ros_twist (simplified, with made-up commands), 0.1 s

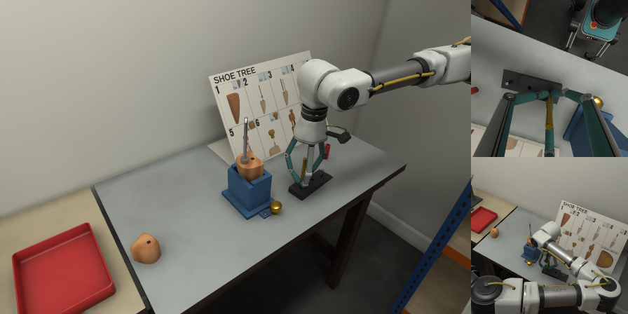R 460 -240 42, 0 0 -100, 25 97 0, 5, tips 0 -8 199, 7 4 199, -9 5 199. Base. Camera 112 298 577, 61 -52 -59, -65 -76 -1

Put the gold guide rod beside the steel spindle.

twist: {linear: {x: 0.000, y: 0.000, z: 0.140}, angular: {x: 0.00, y: 0.00, z: 0.00}}
gripper: {position: 0.000}
thumb: {thumb_x: 0.000, thumb_y: 0.000, thumb_z: 0.000}
index: {index_x: 0.000, index_y: 0.000, index_z: 0.000}
middle: {middle_x: 0.000, middle_y: 0.000, middle_z: 0.000}
cmd_vel: {linear: {x: 0.000, y: 0.000}, angular: {z: 0.00}}
